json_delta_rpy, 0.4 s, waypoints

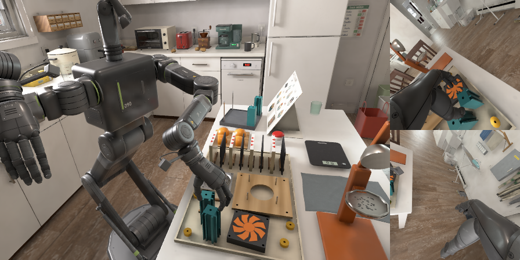R 276 -458 1158, 0 0 -100, 94 -35 0, 96, tips 15 -12 123, 21 106 124, 4 106 125, -13 107 122, -28 104 102. L 526 -159 916, 0 1 -100, -99 -10 0, 58, tips 15 -10 124, 24 -83 125, 6 -84 125, -10 -41 66, -21 -39 59. Base. Camera 818 -611 1452, -52 71 -47, 82 57 -6

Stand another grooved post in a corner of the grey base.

{"right": {"position": {"x": -0.1, "y": 0.9, "z": 0.5}}, "left": {"position": {"x": 1.2, "y": 4.6, "z": -54.5}, "rotation": {"roll": -0.6, "pitch": -0.1, "yaw": 0.7}, "thumb": {"thumb_x": 0.1, "thumb_y": 0.2, "thumb_z": 0.0}, "index": {"index_x": 0.0, "index_y": 0.1, "index_z": 0.0}, "middle": {"middle_x": 0.0, "middle_y": -0.2, "middle_z": -0.4}, "ring": {"ring_x": 0.0, "ring_y": 0.0, "ring_z": 0.2}, "little": {"little_x": -0.3, "little_y": 0.0, "little_z": -0.7}}, "base": {"forward": 0.0, "left": 0.2, "turn_left": 0.0}}
